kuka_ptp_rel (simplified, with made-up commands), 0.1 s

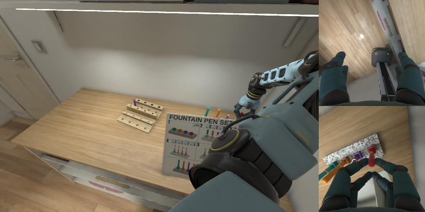R joints 29 124 -87 79 -40 54 -70, 117 -716 142, 0 0 -100, -99 -14 0, 9, tips 18 -13 131, 19 13 130, -19 6 131, -19 -5 131. L joints 116 42 -101 86 -71 98 -47, 509 213 340, 0 0 -100, 0 -100 0, 112, tips 19 66 131, 19 -66 131, -19 -66 131, -19 66 131. Torso joints 726. Base. Head -46 41. Camera 111 -62 634, 52 -54 -66, -72 -70 0

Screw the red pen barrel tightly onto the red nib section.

R: PTP_REL {A1 -3.12, A2 -0.49, A3 1.33, A4 -0.90, A5 2.54, A6 -0.26, A7 11.29}
R: GRIP(0.0)
